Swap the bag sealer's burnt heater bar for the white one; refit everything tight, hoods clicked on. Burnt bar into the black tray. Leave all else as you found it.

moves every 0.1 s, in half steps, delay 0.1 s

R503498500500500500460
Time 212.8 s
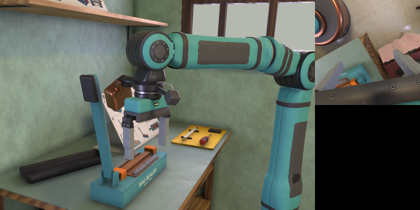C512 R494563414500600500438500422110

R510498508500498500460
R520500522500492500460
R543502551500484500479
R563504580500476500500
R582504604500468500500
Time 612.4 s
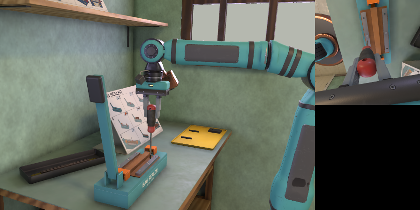C512 R496565508499600498403500526031

R569508640490426500500
R568512646489422498500
R563512646490420497500
R559514644489420495500
R557514641491420494500
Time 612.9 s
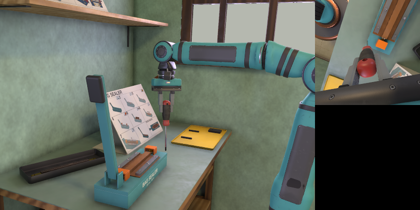C512 R510568538503599489405500470031

R555514638490420492500
R551514633491420491500
R549514627492420489500
R548516620494420487500
R550516617495420486500
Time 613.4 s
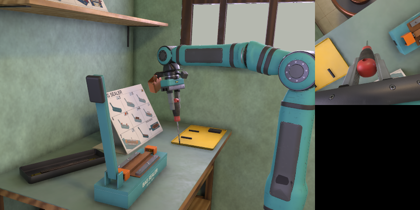C512 R520571565515598487434500424031

R551516611495420486500
R552514605498420487500
R555516600500420486500
R559516595501420484500
R564518592503420483500
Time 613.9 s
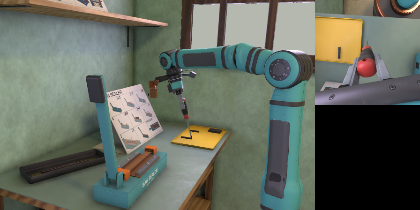C512 R532575591531595499495500400031

R566516588504420485500
R572516586507420485500
R579516581508420487500
R587518583509420489500
R593518581509420489500
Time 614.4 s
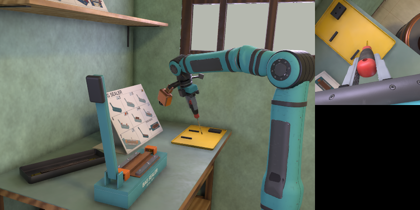C512 R548580610534591522553500415031

R598516581512422489500
R594516576513428491500
R580510562513442494500
R558508545508460494500
R532502524505478497500
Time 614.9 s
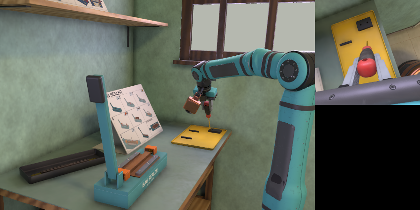C512 R566584626523588542587501451031

hold
hold
R500496497
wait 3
R499498496
hold
hold
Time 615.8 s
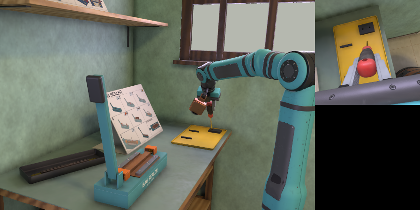C512 R570584629520586546592500460031

R498496497
hold
hold
hold
R503510498
R503522498
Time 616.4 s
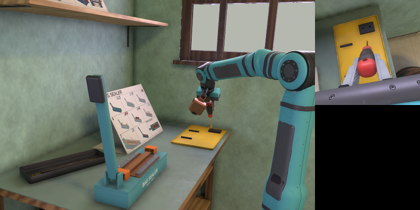C512 R570584629520586546592500460031

R503532498
R503530498
R503520498
hold
R500500497
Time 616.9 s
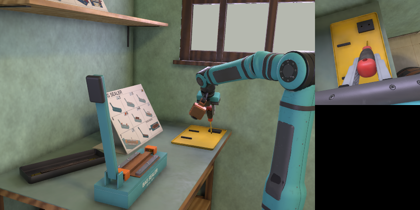C512 R570590629520586546592500460031

hold
hold
R496504491497498502506
R492512481491498504500
R486526466481500508500
R480542453472500512500
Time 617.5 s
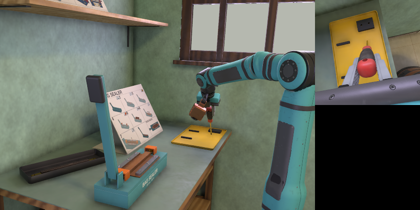C512 R570591628519587545592500461032

R477556446469500515500
R478562444466500514500
R479566446466500514500
R481568452464500515500
R483572458467500516500
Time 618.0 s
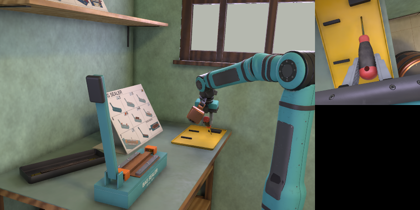C512 R565602617511596526592500461031

R485574461467500516500
R488574469472500512500
R492570474475500510500
R495554482483500507500
R496538488
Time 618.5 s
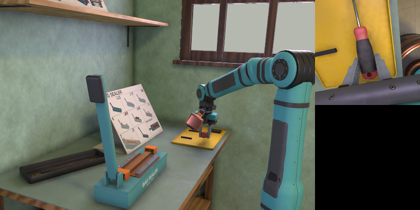C512 R562618610502600505592500461032

R498520494
R499506496497500502500
R500500497
hold
hold
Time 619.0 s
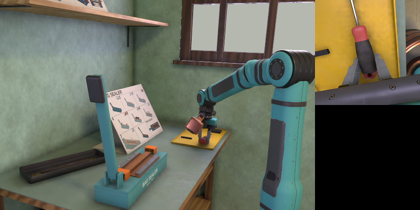C512 R561624609500600501592501461031

R500498497500500500521
hold
hold
hold
hold
